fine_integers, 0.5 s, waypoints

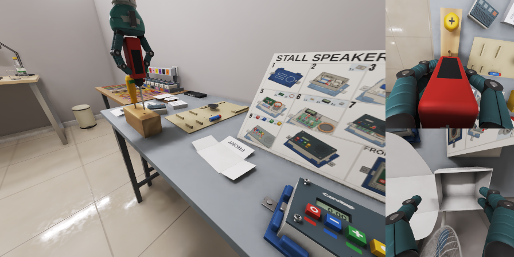R 483 -345 168, 0 1 -100, 98 -19 0, 112, tips 0 -65 145, 12 64 146, -12 64 146. L 449 456 222, 1 1 -100, 98 -21 1, 35, tips 0 26 144, 12 -26 146, -12 -26 146. Base. Head 35 28. Camera 183 52 245, 72 51 -47, 57 -82 0
48290,-34491,16779,-24207,-19980,-118,11186,0,-6506,14529,1152,6390,14647,-1151,6391,14647,44914,45599,22232,-24448,-19707,-154,3498,0,2561,14450,1152,-2645,14633,-1151,-2648,14628,0,0,0,6098,4866

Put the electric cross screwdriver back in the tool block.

48283,-34499,16727,-24203,-19976,-110,11194,0,-6494,14534,1152,6439,14638,-1151,6439,14638,44914,45481,16214,-24351,-19808,-265,1990,0,-1012,12657,1151,538,13348,-1151,534,13348,-1,-1,0,6090,4864
